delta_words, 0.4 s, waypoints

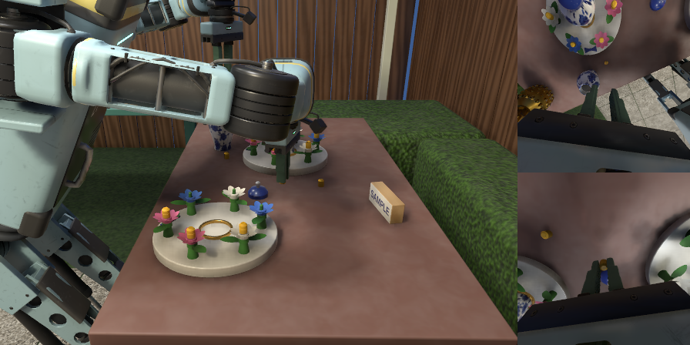R 53 400 891, 0 100 0, -35 0 -94, 13. L -96 207 1164, -1 100 0, -67 -1 -74, 22. Base. Camera 461, 0 40 92, 100 1 0

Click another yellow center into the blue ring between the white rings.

R left 32 up 39 near 103 tipaway 0 close 6 L right 0 B500500500
